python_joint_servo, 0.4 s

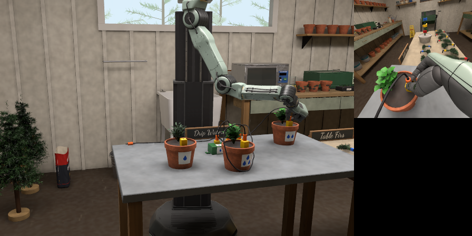R joints -54 24 68 51 -89 -28, 222 527 156, -65 -12 -75, -13 99 -5, 1, tips 24 42 148, 23 69 149, 8 55 76, -14 52 67. Torso joints 783. Base. Camera 1983 -127 543, -98 1 -21, 1 100 0
arm.servo_j([-0.936, 0.422, 1.192, 0.889, -1.553, -0.490])
arm.gripper.move(0.001)
arm.move_thumb(0.024, 0.042, 0.148)
arm.move_index(0.023, 0.069, 0.149)
arm.move_middle(0.008, 0.055, 0.076)
arm.move_ring(-0.014, 0.052, 0.067)
torso.move(0.783)
base.move(0.000, 0.000, 0.000)

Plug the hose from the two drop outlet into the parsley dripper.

arm.servo_j([-0.944, 0.410, 1.246, 0.875, -1.576, -0.450])
arm.gripper.move(0.000)
arm.move_thumb(0.025, 0.085, 0.126)
arm.move_index(0.030, 0.029, 0.127)
arm.move_middle(0.008, 0.055, 0.075)
arm.move_ring(-0.014, 0.052, 0.068)
